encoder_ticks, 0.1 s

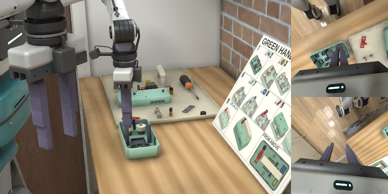R joints 148 74 -123 124 -65 101 -101, 323 -330 236, 0 0 -100, 52 85 0, 49. L joints 105 38 -115 117 94 -71 74, 387 149 49, 0 0 -100, 2 100 0, 6. Torso joints 383. Base. Camera 529 -1031 574, -7 93 -36, 100 6 -3
3733,2889,646,3456,1308,3202,902,49,3240,2485,743,3380,3116,1239,2894,6,383,0,0,2048

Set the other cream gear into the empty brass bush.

3734,2889,646,3456,1308,3202,902,49,3235,2484,740,3379,3110,1243,2895,0,383,0,0,2048
